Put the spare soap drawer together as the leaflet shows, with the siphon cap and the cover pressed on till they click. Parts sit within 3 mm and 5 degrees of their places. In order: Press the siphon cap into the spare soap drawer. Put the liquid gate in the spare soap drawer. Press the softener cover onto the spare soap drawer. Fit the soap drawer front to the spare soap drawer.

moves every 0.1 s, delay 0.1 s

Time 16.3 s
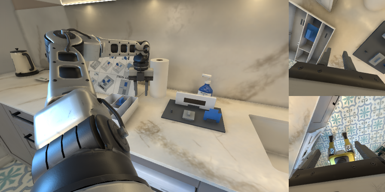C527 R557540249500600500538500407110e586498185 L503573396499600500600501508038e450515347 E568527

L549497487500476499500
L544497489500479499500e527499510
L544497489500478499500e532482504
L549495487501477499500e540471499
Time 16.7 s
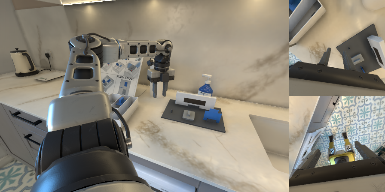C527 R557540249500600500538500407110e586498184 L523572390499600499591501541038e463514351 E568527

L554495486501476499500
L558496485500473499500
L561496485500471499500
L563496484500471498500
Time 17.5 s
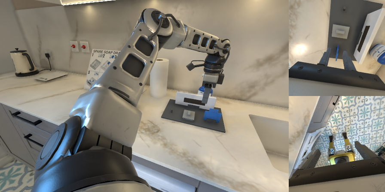C527 R557540249500600500538500407110e586498185 L571571377499600499541501591038e509505343 E568527

L524512495501497499500
L511511498
L503509500
L500506501500500499500
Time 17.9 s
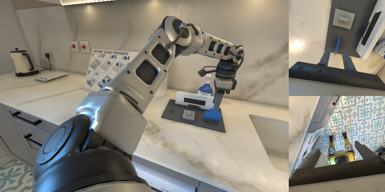C527 R557540249500600500538500407110e586498185 L578577376500600500538500592038e516508342 E568527

L500503501
hold
hold
L500504501501500500500
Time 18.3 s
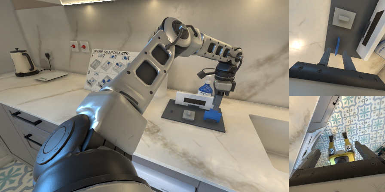C527 R557540249500600500538500407110e586498185 L578577376500600500538500593038e515508342 E568527

L500509502e500505503
L501514501e500508504
L501514500
L500513500
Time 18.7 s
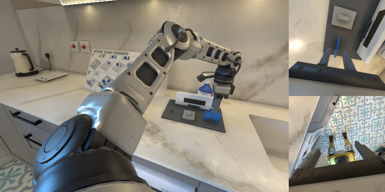C527 R557540249500600500538500407110e586498184 L578583376500600500538500592038e516511343 E568527

L500509500
L500506500
hold
L500501500
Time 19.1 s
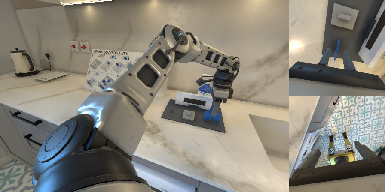C527 R557540249500600500538500407110e586498185 L578585376500600500538500593038e516512344 E568527

L500500500500500500462
hold
hold
hold
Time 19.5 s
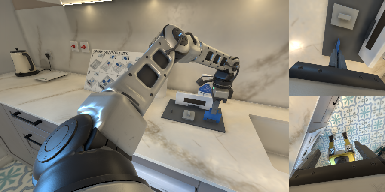C527 R557540249500600500538500407110e586498185 L578585376500600500538500593003e516512344 E568527

hold
hold
L500493500
L499486499
L495482498
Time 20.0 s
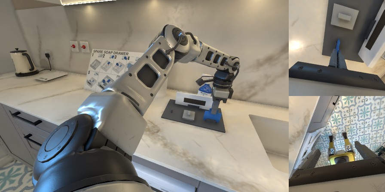C527 R557540249500600500538500407110e586498184 L578584376500600500538500593003e515510343 E568527

L488481497
L474482495
L460485493
L451489494
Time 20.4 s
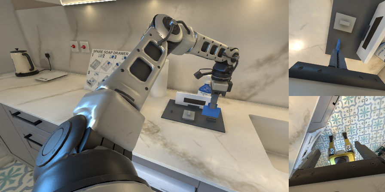C527 R557540249500600500538500407110e586498185 L570576374500600501538499593003e503503345 E568527

L448492496500499501500
L447493499
L447494502499499501500
L447494504
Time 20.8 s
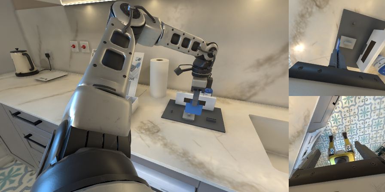C527 R557540249500600500538500407110e586498185 L547572373501600501537499593003e479500347 E568527

L447495506500499501500
L447495508500499501500
L447496509500499501500e455508490
L447496511500499501500e461501485
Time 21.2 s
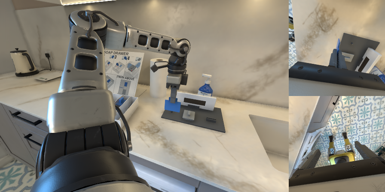C527 R557540249500600500538500407110e586498185 L525570376501600500536499593003e457505345 E568527

L447495512e467495481
L447495514500499501500
L447495515
L447495516500499501500
